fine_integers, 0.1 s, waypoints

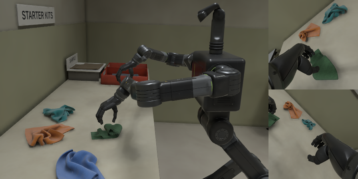R 455 -311 202, 9 1 -100, 99 15 9, 40, tips 15 19 124, 21 74 125, 4 74 125, -13 75 122, -28 77 109. L 528 7 77, 0 0 -100, -99 -15 0, 46, tips 15 -16 125, 21 -78 125, 4 -77 125, -12 -78 122, -27 -79 109. Base. Camera 408 1170 602, -1 -96 -29, -100 0 4
45479,-31132,20200,20118,23335,979,3969,1515,1939,12399,2068,7383,12510,407,7434,12499,-1275,7489,12165,-2760,7727,10874,52812,678,7708,-23820,20457,-26,4648,1510,-1586,12464,2092,-7761,12522,379,-7705,12532,-1236,-7755,12203,-2713,-7934,10901,0,0,0

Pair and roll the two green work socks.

45491,-31139,20196,20111,23325,989,3980,1524,1923,12400,2065,7437,12482,411,7400,12470,-1272,7494,12162,-2753,7732,10871,52295,597,7675,-23831,20484,-3,4893,1510,-1486,12464,2050,-7809,12564,379,-7905,12532,-1236,-7955,12203,-2713,-8134,10901,3,44,1
